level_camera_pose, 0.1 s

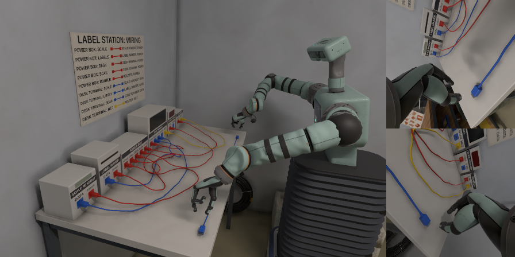R 289 497 1444, 13 90 42, -96 0 29, 14, tips 13 21 104, 13 58 105, 6 36 62. L 45 496 642, -12 90 -42, 96 0 -29, 14, tips 13 -21 104, 13 -58 105, 5 -37 62. Base. Camera 574, 1 34 94, 100 -4 0
R572624611513590542404500529014t500500500i500500500m500500500 L511624410488590458596500471014t500500500i500500500m500500500 B500500500

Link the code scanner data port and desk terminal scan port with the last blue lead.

R573631611513590542404500529014i500499500m500500499 L512631410488590458596500471014
